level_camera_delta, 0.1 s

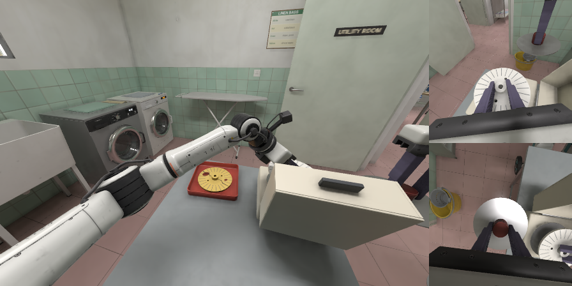R 474 281 257, 0 100 0, -97 0 25, 43. L 269 306 380, 74 64 18, 23 0 -97, 31. Base. Camera 483, 0 49 87, 100 0 0

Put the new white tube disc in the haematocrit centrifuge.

R500499500500500500490 L504501498500500500490 B500500500
